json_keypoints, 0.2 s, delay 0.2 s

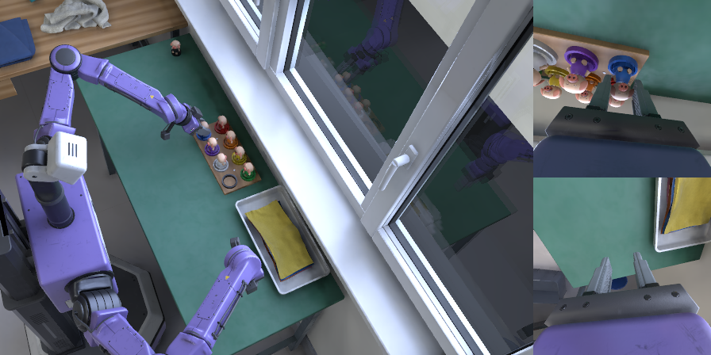R 469 -289 872, 14 2 -99, 99 10 14, 40. L 552 316 796, 57 6 -82, -10 100 1, 39. Base. Camera 167 -734 2410, 28 42 -86, 92 -38 11
{"right": {"points": [453.0, -290.8, 990.9, 439.9, -291.5, 867.9, 499.0, -285.6, 876.2]}, "left": {"points": [483.5, 309.0, 895.0, 548.9, 345.2, 796.6, 554.5, 286.9, 796.3]}, "base": [0.0, 0.0, 0.000]}

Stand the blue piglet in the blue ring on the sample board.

{"right": {"points": [452.6, -290.9, 991.2, 439.6, -291.6, 868.2, 498.6, -285.7, 876.5]}, "left": {"points": [482.4, 308.6, 894.2, 548.0, 343.0, 796.0, 553.3, 288.6, 795.6]}}
